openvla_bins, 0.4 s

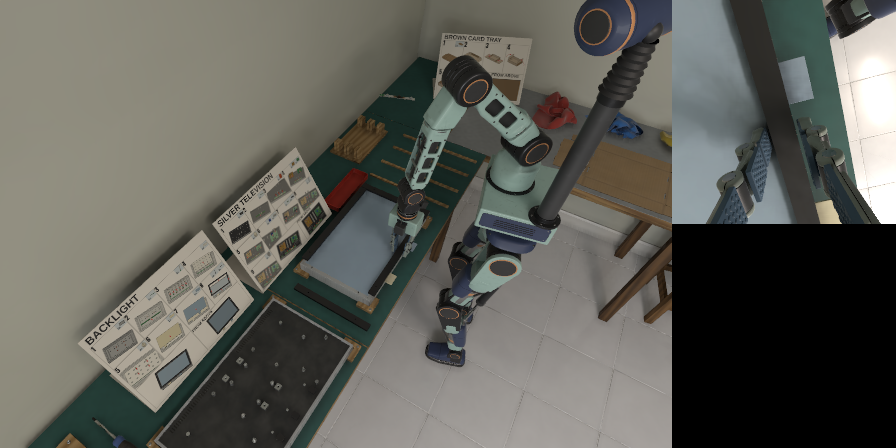R 220 83 1465, 0 64 77, 85 40 -34, 31. Base. Camera 1226, 0 -65 -76

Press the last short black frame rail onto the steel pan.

111 116 99 133 114 114 56 128 128 128
